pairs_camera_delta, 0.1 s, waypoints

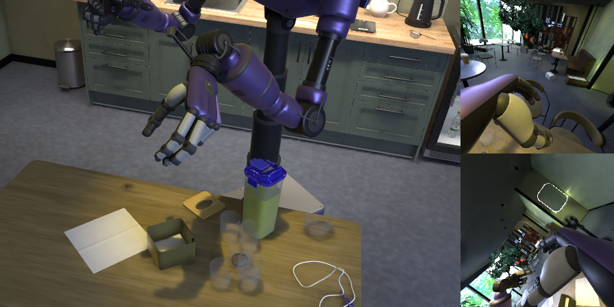R -383 -516 1776, 69 39 -61, -72 29 -63, 168, tips 26 -19 216, 37 182 218, 7 183 219, -22 184 213, -49 181 180. L -199 -31 1352, -68 72 13, -43 -53 73, 110, tips 27 -14 218, 41 -150 219, 11 -150 219, -17 -70 116, -37 -69 104. Camera 1994, 7 -83 -56

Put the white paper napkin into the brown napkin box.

R: position x=+1 y=+0 z=-1 rotation rx=-0.1 ry=-0.2 rz=-0.1 thumb thumb_x=+0 thumb_y=+0 thumb_z=+0 | L: position x=-73 y=+24 z=+64 rotation rx=+6.4 ry=+5.4 rz=-10.1 grip=+1 thumb thumb_x=+0 thumb_y=+0 thumb_z=+0 index index_x=+1 index_y=+0 index_z=+0 middle middle_x=+0 middle_y=+0 middle_z=+0 ring ring_x=+0 ring_y=+0 ring_z=+0 little little_x=+0 little_y=+0 little_z=+0
